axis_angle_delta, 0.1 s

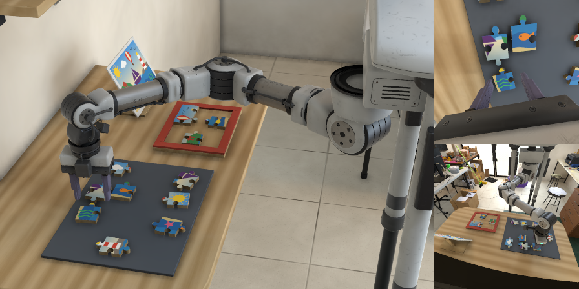R 828 56 59, -1 1 -100, -100 -7 1, 59. Base. Camera 312 1278 1030, 15 -83 -54, -99 -17 -2

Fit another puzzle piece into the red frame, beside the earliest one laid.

position: 0.8 1.4 -0.3; rotation: 0.31 -0.92 0.23 0.4
